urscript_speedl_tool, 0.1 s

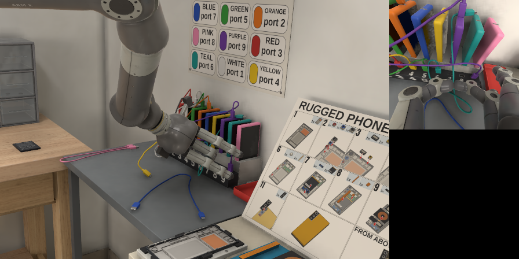R 48 406 1109, 66 60 46, 63 -10 -77, 0, tips 0 -12 158, 30 95 176, 0 8 160, -30 98 175. Base. Camera 473, 1 29 96, 100 -4 0

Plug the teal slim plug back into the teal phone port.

speedl(in_tool([-0.019, -0.011, -0.011, 0.00, 0.00, 0.00]), a=5)
rq_move(255)
set_thumb([0.000, 0.000, 0.000])
set_index([0.000, 0.000, 0.000])
set_middle([0.000, 0.000, 0.000])
set_ring([0.000, -0.011, 0.014])
set_base([0.000, 0.000, 0.00])
